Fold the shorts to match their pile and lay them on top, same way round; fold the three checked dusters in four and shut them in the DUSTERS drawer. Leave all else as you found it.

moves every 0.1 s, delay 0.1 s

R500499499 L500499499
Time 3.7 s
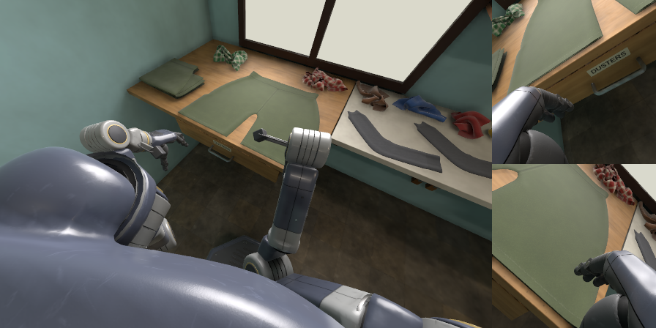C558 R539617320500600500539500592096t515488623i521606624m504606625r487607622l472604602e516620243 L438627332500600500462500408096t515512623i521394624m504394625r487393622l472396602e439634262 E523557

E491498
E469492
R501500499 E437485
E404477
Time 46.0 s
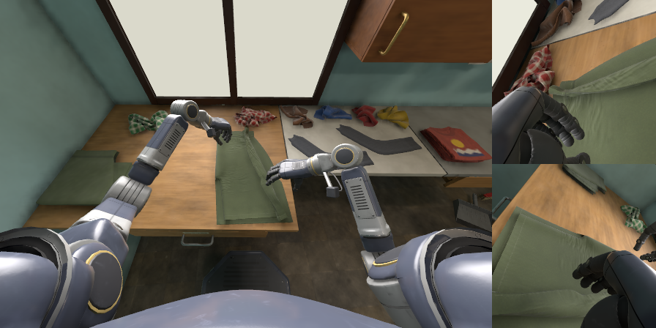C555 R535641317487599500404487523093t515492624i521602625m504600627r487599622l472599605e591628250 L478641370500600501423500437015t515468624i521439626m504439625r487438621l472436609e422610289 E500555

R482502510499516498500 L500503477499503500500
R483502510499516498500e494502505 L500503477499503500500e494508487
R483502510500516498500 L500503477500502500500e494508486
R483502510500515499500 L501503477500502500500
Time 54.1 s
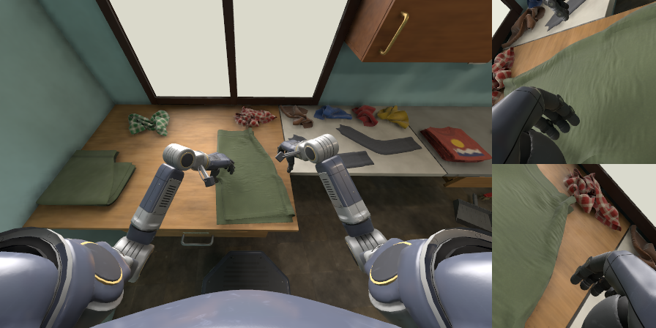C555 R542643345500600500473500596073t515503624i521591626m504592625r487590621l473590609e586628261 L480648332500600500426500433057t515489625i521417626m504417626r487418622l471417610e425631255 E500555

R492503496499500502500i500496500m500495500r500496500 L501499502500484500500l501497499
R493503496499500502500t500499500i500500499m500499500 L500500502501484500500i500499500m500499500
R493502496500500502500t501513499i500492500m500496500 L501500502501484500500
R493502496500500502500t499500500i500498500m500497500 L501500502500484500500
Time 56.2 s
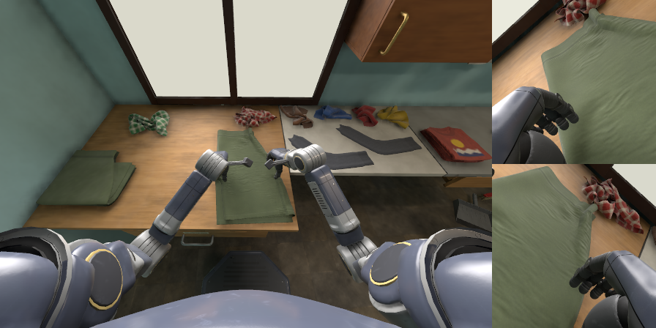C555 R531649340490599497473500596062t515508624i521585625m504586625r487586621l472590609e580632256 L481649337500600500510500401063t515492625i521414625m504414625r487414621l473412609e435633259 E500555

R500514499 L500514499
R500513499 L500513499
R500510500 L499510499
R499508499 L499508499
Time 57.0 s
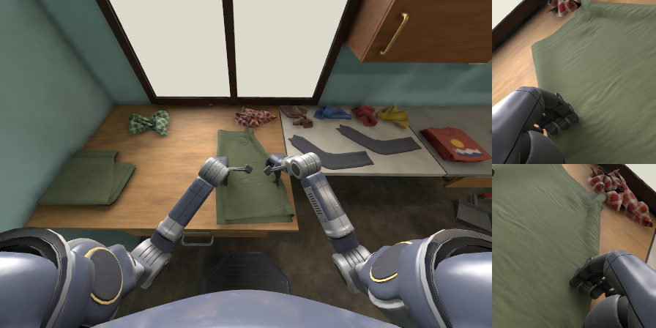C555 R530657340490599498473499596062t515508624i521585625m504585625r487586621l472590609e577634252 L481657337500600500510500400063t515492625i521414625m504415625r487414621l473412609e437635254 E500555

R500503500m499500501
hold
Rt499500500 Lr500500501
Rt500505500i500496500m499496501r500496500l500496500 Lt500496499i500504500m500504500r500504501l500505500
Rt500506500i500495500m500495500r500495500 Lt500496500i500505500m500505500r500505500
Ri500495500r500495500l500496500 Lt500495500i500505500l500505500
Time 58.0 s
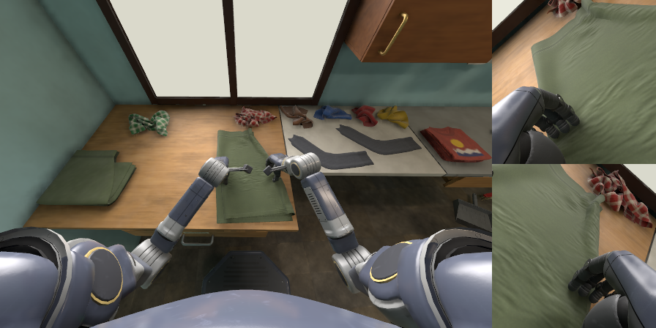C555 R530657341490599498473499596053t515512624i521579625m504581625r487579621l472582609e577634252 L481657337500600501510501400055t515489624i521419625m504420625r488420622l473421609e437635254 E500555

Ri500495500r500495500l500495500 Li500505500m500505500r500505500l500505500
Rt500505500i500495500m500496501r500495500l500495500 Lt500495500i500505500r500505500l500505500
Rt500505500i500495500m499496501r500495500l500495500 Lt500495500i500505500m500504500r500505500l500505500
Rt500505500i500495500m499496500r500495500l500495500 Lt500495500i500505500m500504500r500505500l500505500
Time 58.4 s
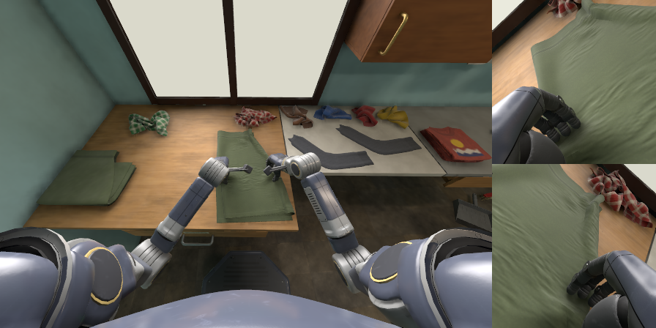C555 R530657341490599498473499596047t515514624i521573626m505578625r487573621l472576609e577634252 L481657337500600501510501400048t515487624i521423625m504424625r488425622l473427609e437635254 E500555

Rt500505500i500494500m499495500r500495500l500495500 Lt500494500i500505500m500504500r500505500l500505500
Rt500506500i500494500m500495500r500495500l500495500 Li500506500m500504500r500505500l500505500
Ri500494500m500495500r500495500l500495500 Lt500494500i500506500m500504500r500505500l500505500
Rt500506500i500494500m500495500r500495500l500495500 Lt500494500i500506500m500504501r500505500l500505500
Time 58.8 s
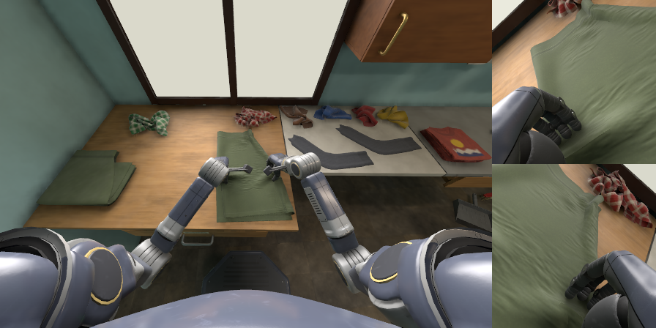C555 R530657341490599498473499596039t515517625i521567626m504575625r487567621l472570609e577634252 L481657337500600501510501400042t515484625i521427626m504428625r488430622l472433609e437635254 E500555

Rt500507500i500494500m500495500r500495500l501495500 Lt500493500i500507500m500504501r499506500l500505500
Ri500494499r500495500l501495500 Lt500493500i500507500m500505500r499506500l500505500
Rt499508499i500493499m500496500r500495500l500495500 Lt500493500i500508500m500506500r500506500l500505500
Rt499508499i500494499m500496500r500495500l500495500 Lt500492499i500508499m500506499r500506500l500505500
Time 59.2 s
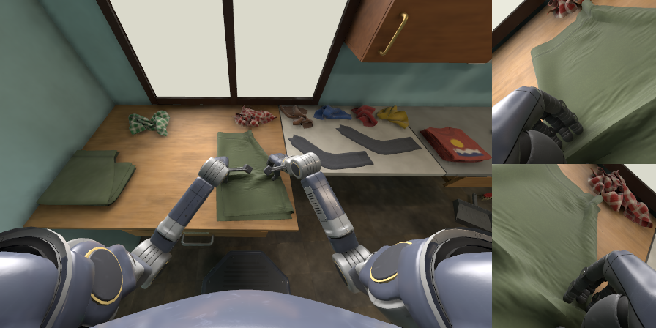C555 R530657341490599498473499596029t516521625i521561626m504571625r487561622l473564609e577634252 L481657337500600501510501400033t515480625i521432626m504433626r487436622l472439609e436635254 E500555

Rt499508499i500495500m500496500r500495500l500495500 Lt500492499i500509499m500505500r500506500l500505500
Ri500495500m500496501r500495500l500495500 Lt500492499i500509499m500505500r500506500l500505500
Rt500502500i500494500m500496501r500495500l500495500 Lm500505500r500506499l500505500
Ri500493499m500495500r500494500l500495500 Lt500498500i500502499m500505500r500506499l500505500
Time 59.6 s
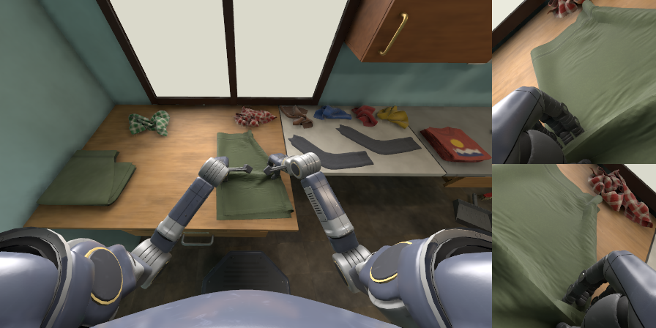C555 R530657341490599498473499596021t515525625i521556626m504567625r487556622l472557609e577634252 L481657337500600501510501400022t515476625i521438626m504439625r487443622l472445609e437635254 E500555

Ri500493499m500494500r500494500l500495500 Lm500506500r500506499l501504500
Ri500493498r500494500l500495500 Lm500505500r500505500
Rm500495500 Lm500506500r500505500
Rm500495500 Lm500504500
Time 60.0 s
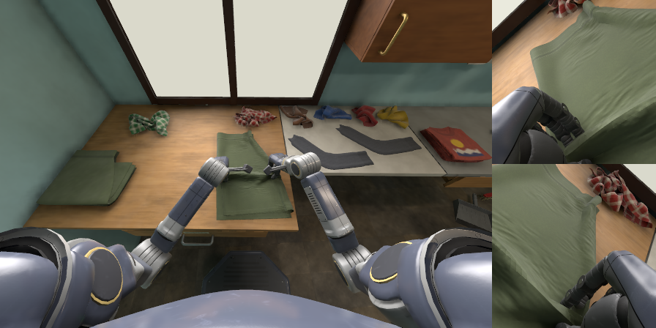C555 R530657341490599498473499596017t516525625i522551626m504563626r487549622l472551609e577634252 L481657337500600501510501400019t515476625i522440626m504444626r487449622l472451609e436635254 E500555

Rm500495500 Lt501481496i499507498m500504498r501498499l500496500
Rt499506499i499500500m500499500r500502499l500501500 Lt503467489i499515495m501508496r501498499
Rt501520495i498492497m500497498 Lt505457482i499520492m501511494
Rt503534488i498485493m500493496 Lr500501500l500499500
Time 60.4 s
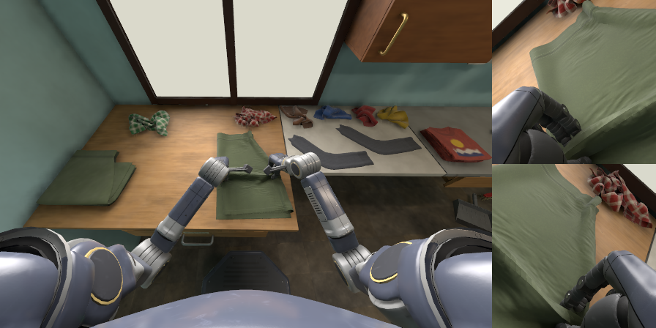C555 R530657341490599498473499596015t516525625i522549625m504560626r487547622l472550609e577634252 L481657337500600500510500400010t515470624i521444625m504446625r488449621l473448609e436635254 E500555

Rt504541482i497479489m500489495 Li498517492m500510495l500501500
R501503499i499478489r500499500 Lt503467484m500511495r500503500l500502500
Ri500477489l501499500 Lm501512495l500503500
Rt505535483m500493497r501497500 Li495518493r500503500
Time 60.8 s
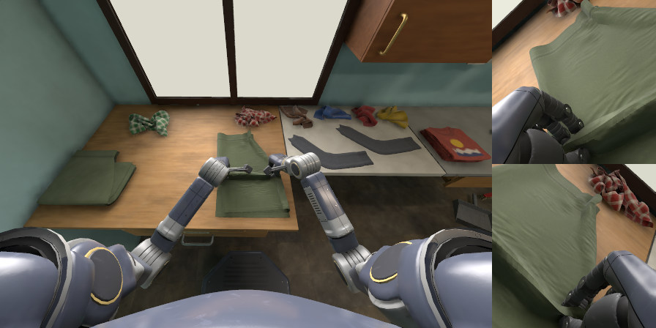C555 R530657341490599498473499596004t515534623i521551626m504555623r487549621l472550609e577634252 L481657337500600500510500400002t517464623i525445624m503448625r488449622l473448609e437635255 E500555

Rt505536483i497476488m500492497 Lt503466483i495518492l500502500
Rl500499500 Lm500512494r500503499
Ri497476488m501491497 Lt502465483i494519492
Rt504537482 Li502520491m500512494
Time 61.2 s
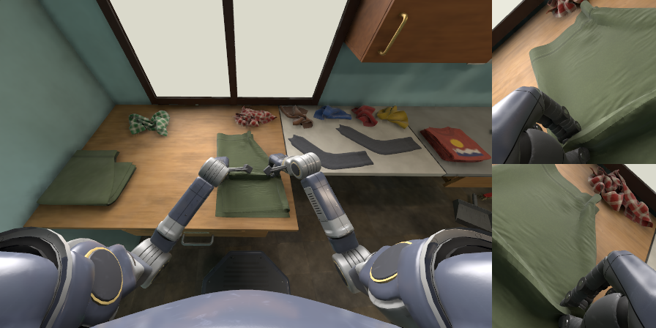C555 R530657341490599498473499596003t515534624i522550626m504555624r487548622l473549609e577634252 L481657337500600500510500400001t517463623i517445625m505449625r487451622l472451609e436635255 E500555

hold
Rm500491496 Lt502465482i500522490m502513494
hold
Lt501465482
hold
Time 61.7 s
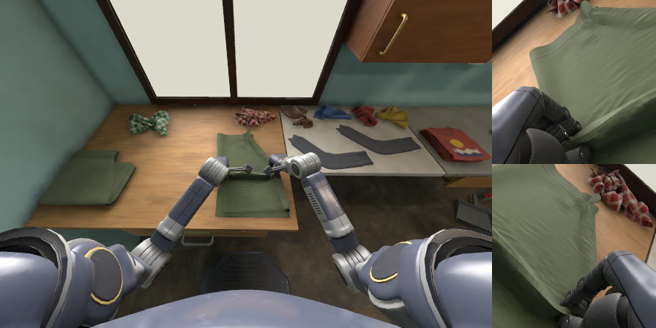C555 R530657341490599498473499596003t515534624i522550626m504554624r488548622l472549609e577634252 L481657337500600500510500400000t519463624i521445626m502451625r487452622l472451609e436635255 E500555

Lt502464482m503512494r500501500
hold
Li498522490
hold
hold
Lt502463481
hold
Lm504513493
Li499523489
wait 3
R500501500 L499502500
R500497500 L499498500
R501492500 L500493500
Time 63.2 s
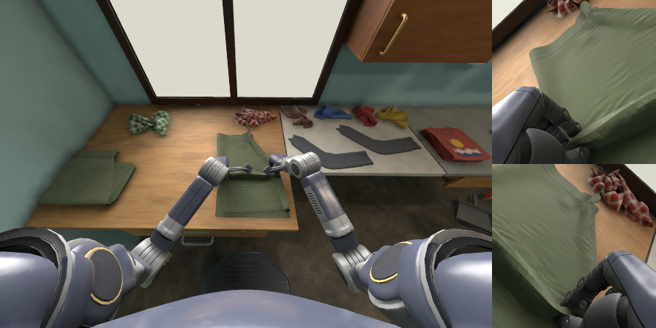C555 R530657340490599497473500596003t515534624i522551626m504554624r488548622l472549609e577634252 L481657337500600500510500400000t519463624i521445626m502451626r487453622l472451609e436635255 E500555

R501487499 L500487499
R500484499 L500484498
R499483499 L499484499
R500482499501500500500 L500482499501500500500
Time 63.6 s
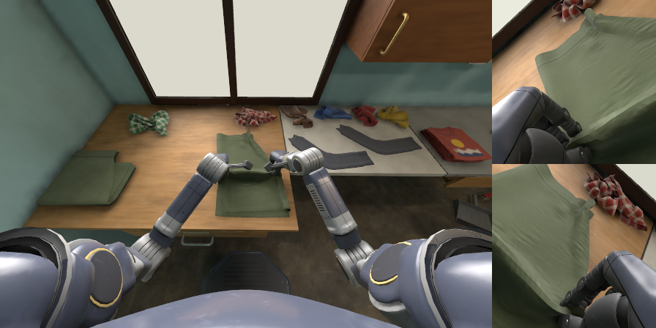C555 R530651340490599497473500596003t515534624i522551626m504554624r488548622l472549609e579633254 L481651337500600500510500400000t519463624i522445626m502451626r487453622l472451609e435634257 E500555

R500481499502500500500 L500480500502500500500
R500478500503500501500e508495508 L500478500503500501500
R500476500504500501500e509494508 L500476500504500501500
R500476500504500501500e507495508 L500475501505500500500
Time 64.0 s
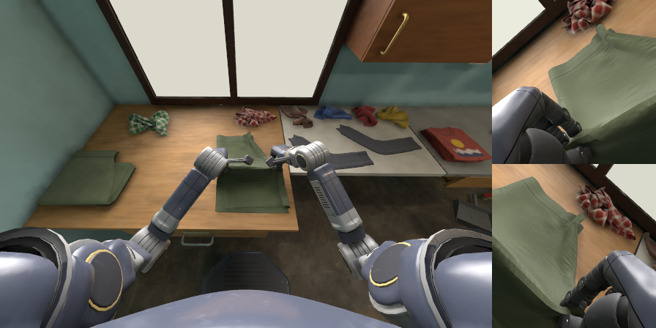C555 R531642340489599501473496596003t515534624i522551626m504554624r488548622l472549609e581631258 L481642337499600504510504401000t519463624i522445626m502451626r487453622l472451609e434632262 E500555

R500475500504500502500e506496509 L500475501505500500500
R500475500504500501500 L499476500504500501500
R500475500504500501500 L499476501504500501500
R500475500505499501500 L500475501505500500500
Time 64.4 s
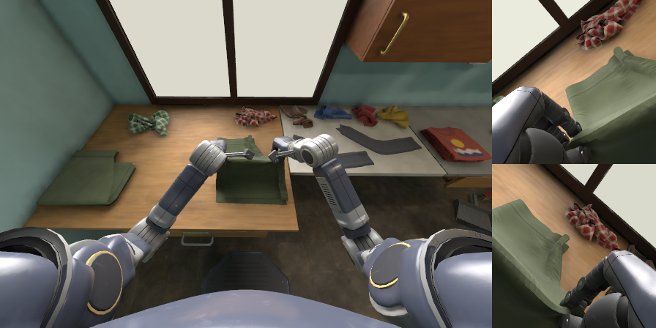C555 R530631341487599507473490596003t515534624i522551626m504554624r488548622l472549609e584629262 L481631338498599511510511401000t519463624i522445626m502451626r487453622l472451609e433630268 E500555

R500476500505499501500 L500476500505500500500
R500481500503500501500 L500481500503500500500e497492513
R500486500502500501500 L500486500502500500500e497493511
L500492500
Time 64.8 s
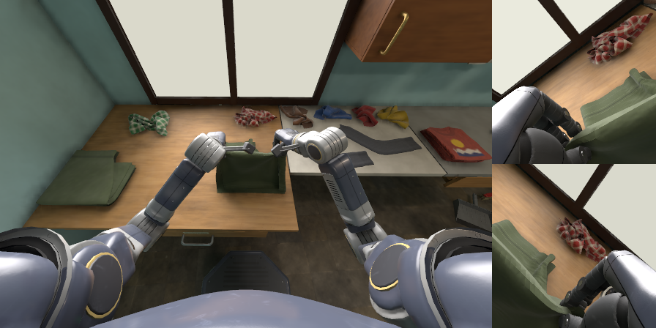C555 R530622342485598513473484595003t516535624i522551626m504554624r488548622l472549609e586626266 L481622339499599516510516402000t519463624i522445626m502451626r487453622l472451609e433627273 E500555

R500498499 L500497499
hold
hold
hold
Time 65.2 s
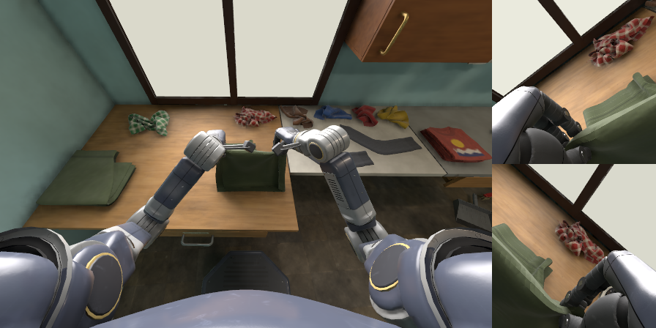C555 R530621342485598514473483595003t516535624i522551626m504554624r488548622l472549609e586626267 L481621339498599517510517402000t519463624i522445626m502451626r487453622l472451609e432626275 E500555

L499500499
L499500500
L499500500
hold
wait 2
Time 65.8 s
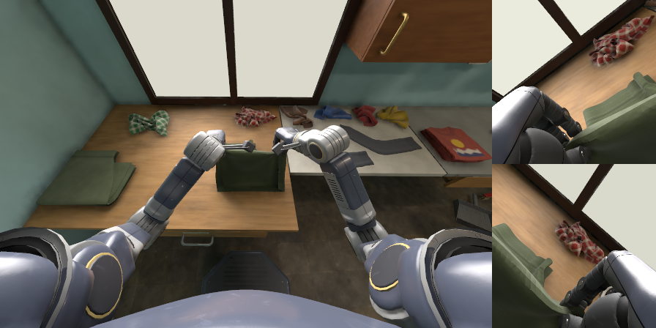C555 R530621342485598513473483595003t516535624i522551626m504554624r488548622l472549609e586626267 L480621339498599517510517402000t519463624i522445626m502451626r487453622l472451609e432626275 E500555

R500497499 L500498499
R500493499e501493500 L500493499e500494500
R500487499e501486499 L499487499e499487499
R500481498e501481499 L499481498501500500500e499481499
R500476498e501478502 L500476498e500478502
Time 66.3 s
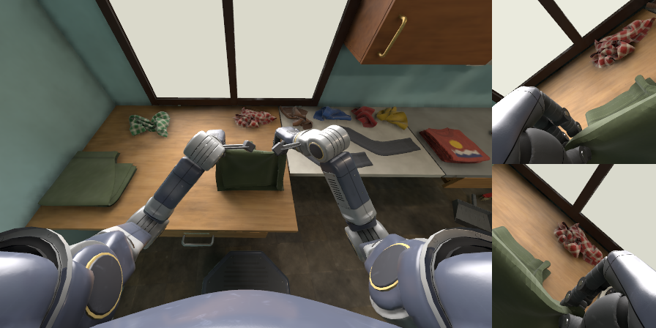C555 R530621342485598513473483595003t516535624i522551626m504554624r488548622l472549609e586626267 L480621339498599517510517402000t519463624i522445626m502451626r487453622l472451609e432626275 E500555

R500472499e502476506 L500472499e501476506
R500475499e501477504 L500475499e501477505
R500479499e500479501 L500479499e500479501
R499480499e500480500 L499480499e500480500
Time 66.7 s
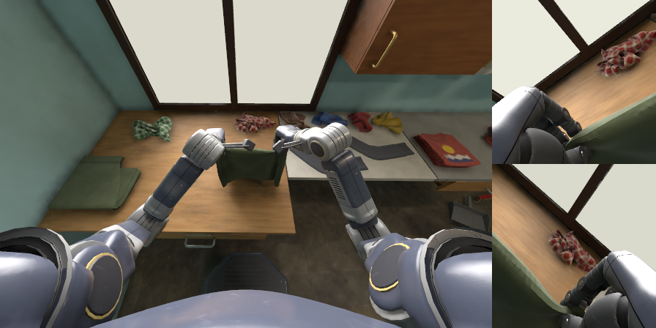C555 R531619342485598514473483595003t516535624i522551626m504554624r488548622l472549609e587625268 L480619339498598517510517402000t519463624i522445626m502451626r487453622l472451609e432625276 E500555

R499480499e500480500 L499479499e500480501
R500479499e500480500 L500479499e500480501
R500479499e500480500 L500480499e500480500
R500480499e500480499 L500481498e500480500
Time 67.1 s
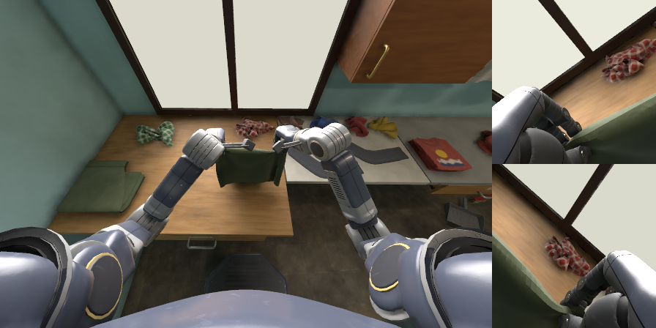C555 R531619342485598514473483595003t516535624i522551626m504554624r488548622l472549609e587625268 L480619339498598517510517402000t519463624i522445626m502451626r487453622l472451609e432625276 E500555

R500480498e500480500 L499480498e500480500
R500480498e501480500 L499479499e501480501
R500480499e500480500 L500480499e501480501
R500480499e500480500 L500481499e500480500
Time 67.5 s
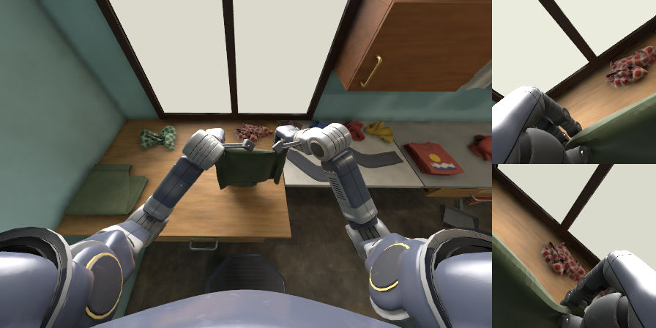C555 R530619342485598513473483595003t516535624i522551626m504554624r488548622l472549609e587625268 L480619339498598517510517402000t519463624i522445626m502451626r487453622l472451609e432625276 E500555

R500483499e499482497 L499483499e500482497
R500489499e498486495 L499488499e500486496
Re499493497
R500498499
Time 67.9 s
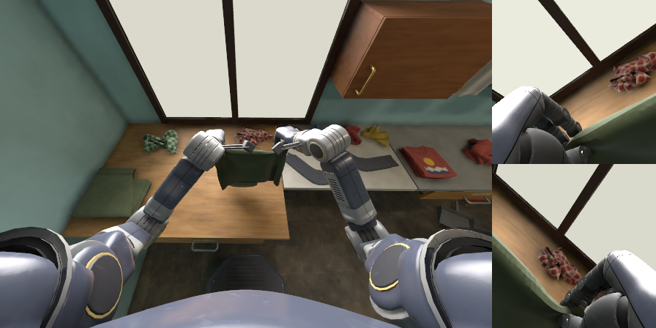C555 R530621342485598513473483595003t516535624i522551626m504554624r488548622l472549609e586626267 L480621339498598517510517402000t519463624i522445626m502451626r487453622l472451609e432626275 E500555

hold
hold
hold
L500498498
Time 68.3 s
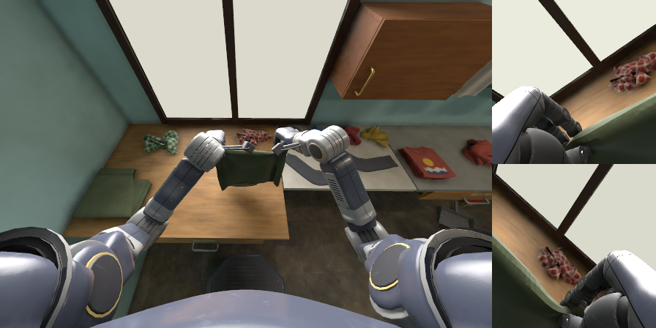C555 R531621342485598513473483595003t516535624i522551626m504554624r488548622l472549609e586626266 L480621339498598517510517402000t519463624i522445626m502451626r487453622l472451609e432626274 E500555

hold
B500502501
B500509504
B500519509
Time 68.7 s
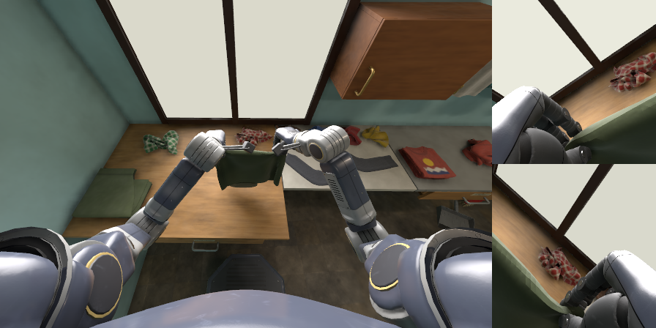C555 R530621342485598514473483595003t516535624i522551626m504554624r488548622l472549609e586626267 L480621339498598517510517402000t519463624i522445626m502451626r487453622l472451609e432626274 E500555

B500529513
B500538518
B500546522
B499552525
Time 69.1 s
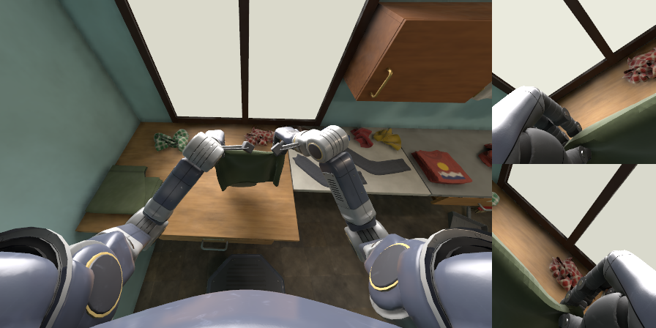C555 R529621342485598513473483595003t516535624i522551626m504554624r488548622l472549609e585626267 L479621339498598517510517402000t519463624i522445626m502451626r487453622l472451609e430626274 E500555

B499557527
B499561529
B499564530
B498564531
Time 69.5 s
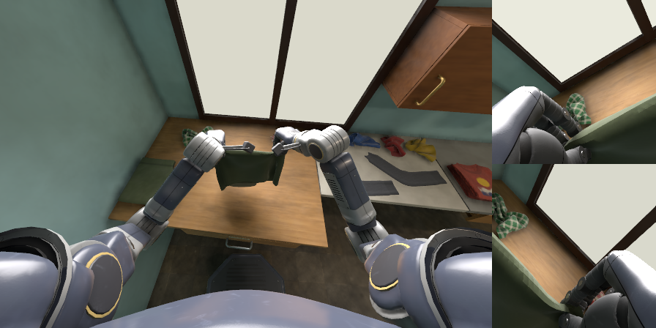C555 R530621342485598513473483595003t516535624i522551626m504554624r488548622l472549609e586626266 L480621339498598517510517402000t519463624i522445626m502451626r487453622l472451609e432626274 E500555

R498499498 B498563530
B499560529
B499556527
B499550524
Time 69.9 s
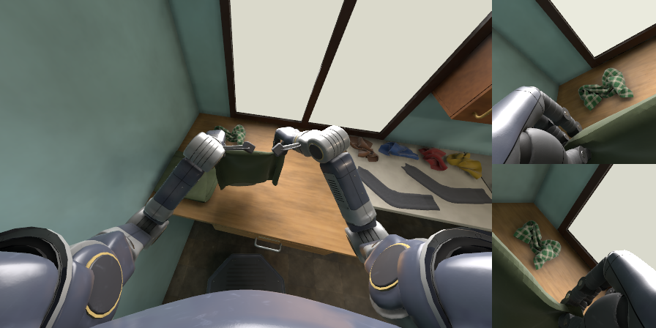C555 R531621341485598514473483595003t516535624i522551626m504554624r488548622l472549609e587626266 L481621339499598517510517402000t519463624i522445626m502451626r487453622l472451609e433626274 E500555

B500543520
B500535516
B500526512
L503499499500499501500 B500516508
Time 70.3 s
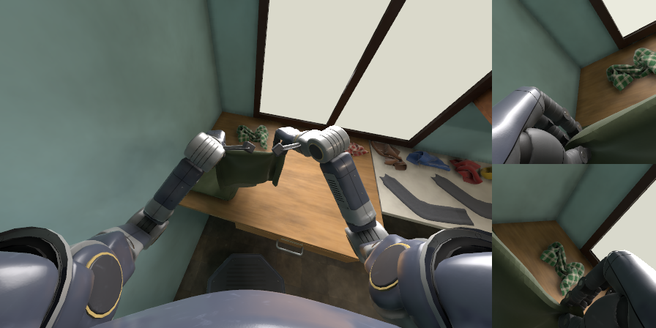C555 R531621342486598513473483595003t516535624i522551626m504554624r488548622l472549609e588626266 L481621339499598517510517402000t519463624i522445626m502451626r487453622l472451609e434626274 E500555

hold
hold
hold
hold
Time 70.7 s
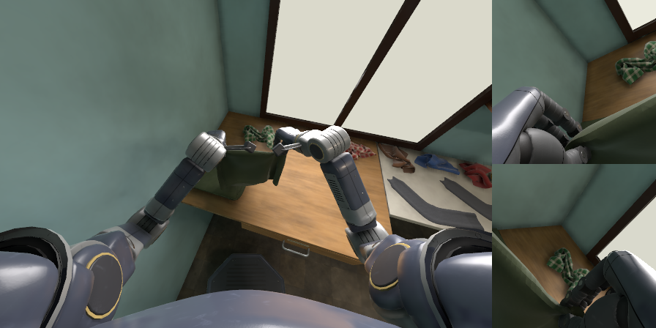C555 R531621342485598514473483595003t516535624i522551626m504554624r488548622l472549609e587626266 L481621339498598517510517402000t519463624i522445626m502451626r487453622l472451609e433626275 E500555

hold
hold
hold
hold
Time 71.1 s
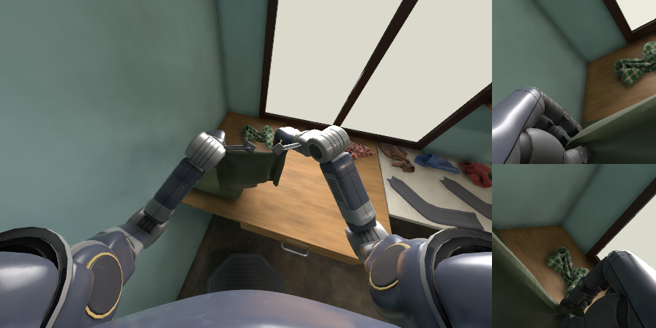C555 R530621342485598514473483595003t516535624i522551626m504554624r488548622l472549609e586626266 L480621339498598517510517402000t519463624i522445626m502451626r487453622l472451609e432626275 E500555

E503501
E516506
E530512
E534513
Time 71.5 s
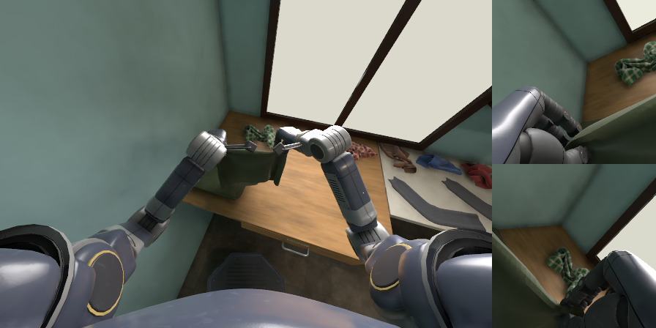C556 R533621341485598514475483595003t516535624i522551626m504554624r488548622l472549609e587626265 L483621340498598517508517402000t519463624i522445626m502451626r487453622l472451609e433626276 E501555

hold
hold
hold
hold
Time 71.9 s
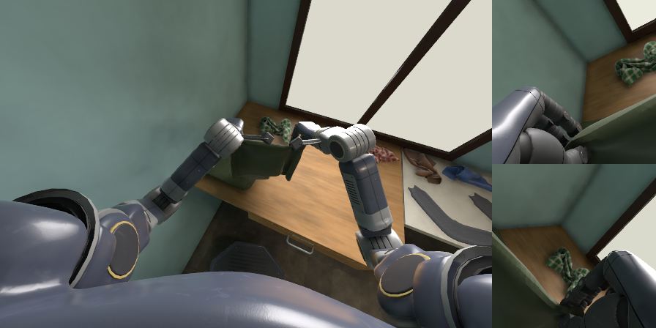C558 R545620338487598515486483598003t516535624i522551626m504554624r488548622l472549609e591625256 L496620342500598517497517402000t519463624i522445626m502451626r487453622l472451609e439625284 E508558

hold
hold
hold
R498499503 L499499504
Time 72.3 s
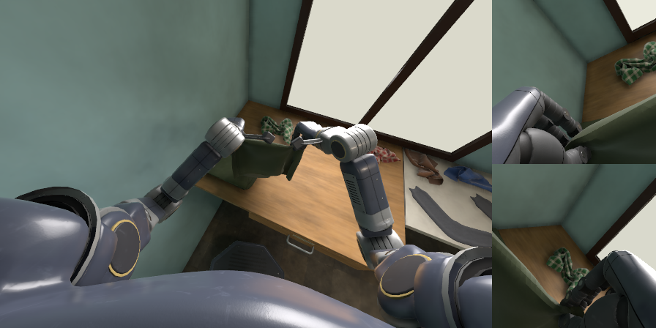C558 R546620337487598515486483598003t516535624i522551626m504554624r488548622l472549609e591625255 L496620342500598517497517402000t519463624i522445626m502451626r487453622l472451609e439625284 E508558

R497499508 L497500511
R495500514501501500500 L495500518501500501500
R493500518501501501500 L494499524502501501500
R492500519501500501500 L494499525
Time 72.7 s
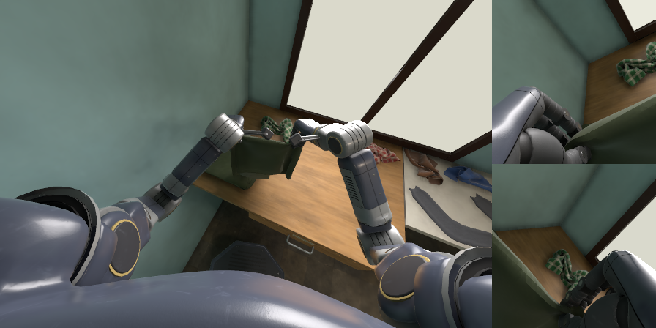C558 R545620341487598516487482598003t516535624i522551626m504554624r488548622l472549609e591623258 L495620347500598518496518402000t519463624i522445626m502451626r487453622l472451609e439624286 E508558

R493499519 L494499525
R493499519502501501500 L494499525501500500500
R493499519 L495499524502501501500
R493499518 L495499524e495492510
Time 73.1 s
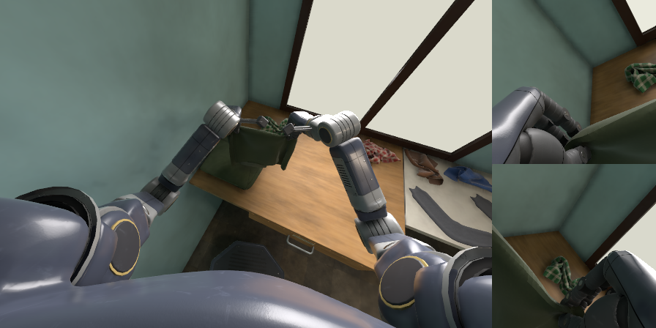C558 R541620350486597517488481597003t516535624i522551626m504554624r488548622l472549609e591621265 L492621359499598519495519402000t519463624i522445626m502451626r487453622l472451609e438621289 E508558

R493499518501501500500 L494499525e495491510
R493499519502501501500 L494499525502500500500e497492509
R493500519 L494499525502501501500
R493500519501501501500 L494499524
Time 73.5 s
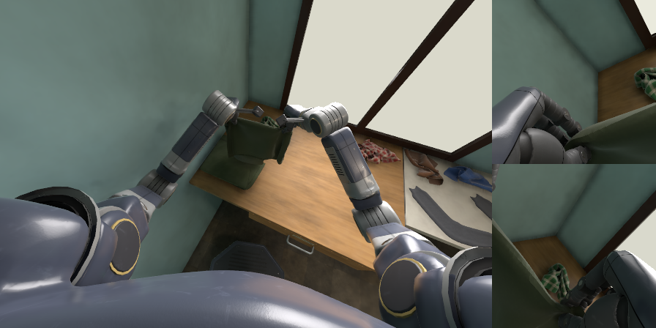C558 R538620359485597519489480597003t516535624i522551626m504554624r488548622l472549609e589617271 L490621370499598521494520402000t519463624i522445626m502451626r487453622l472451609e436618293 E508558

R493499519 L495499524502500500500
R494499518502501500500 L495499525502500500500
R493499518e497491512 L495499525502501501500
R493499519501500501500e497489513 L495499524
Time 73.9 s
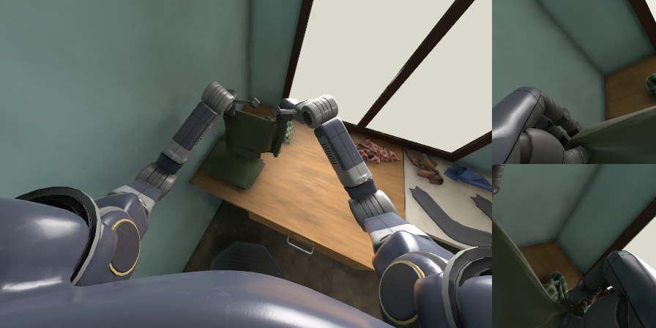C558 R535621369485597520491478597003t516535624i522551626m504554624r488548622l472549609e587614277 L488621382498598522493522403000t519463624i522445626m502451626r487453622l472451609e436614297 E508558

R493499519501500501500e495491513 L494499524
R494499518502501501500e494492513 L494499525502500500500
R493499518 L494499525502501501500
R493499518 L495499524
